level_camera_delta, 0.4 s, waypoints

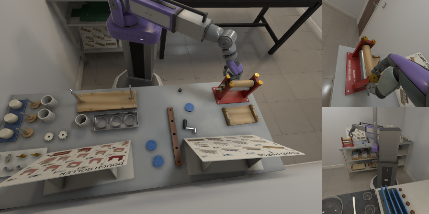R 435 669 529, -2 100 -1, 84 1 -54, 28, tips 15 25 122, 24 67 122, 6 68 122, -8 30 71, -17 31 63. Base. Camera 1705, 6 90 43, 100 -7 0

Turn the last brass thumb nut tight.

R500499501501415498501t500500500i500502500m500500500r500501504l500501504 B500500500
